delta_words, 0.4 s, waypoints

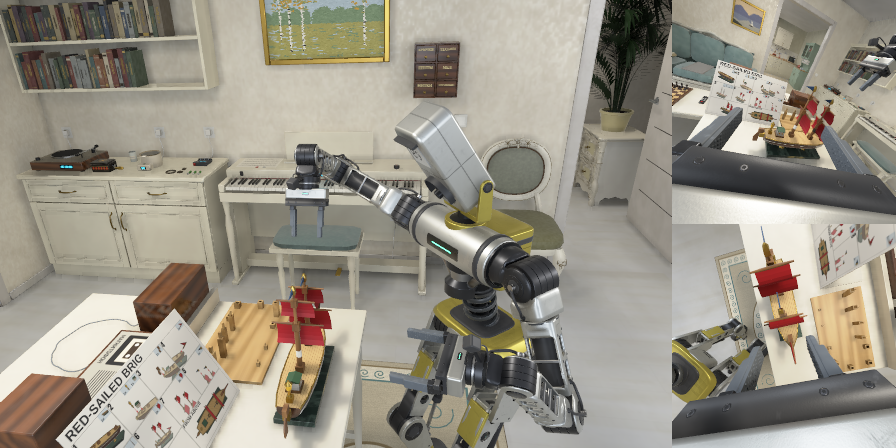R -103 547 1145, -6 94 -34, -99 0 17, 60. L 110 622 729, -91 7 41, 40 -13 91, 110. Base. Camera 1725, -2 42 91, 100 4 0

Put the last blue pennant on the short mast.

R right 1 up 3 away 7 tipaway 0 L right 0 B500500500
